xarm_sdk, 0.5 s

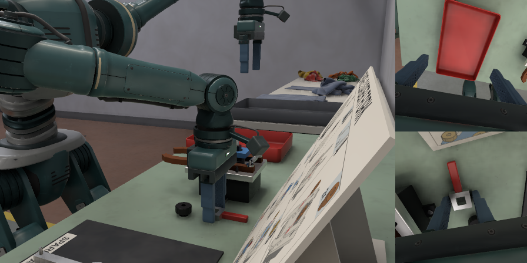R 515 -129 8, 0 0 -100, -1 -100 0, 39. L 458 299 231, 0 0 -100, 0 -100 0, 110. Base. Camera 727 -672 294, -40 89 -24, 91 40 -2
right.set_servo_cartesian([515.3, -129.0, 8.4, -179.8, 0.2, -0.5])
right.set_gripper_position(301)
left.set_servo_cartesian([458.2, 299.3, 231.2, -180.0, -0.1, 0.1])
left.set_gripper_position(850)
base.move(0.0, 0.0, 0.0)

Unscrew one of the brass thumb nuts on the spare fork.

right.set_servo_cartesian([515.1, -129.0, 33.1, -179.8, 0.3, -2.3])
right.set_gripper_position(317)
left.set_servo_cartesian([458.2, 299.4, 231.3, -180.0, 0.0, 0.1])
base.move(-0.1, -0.1, 0.0)
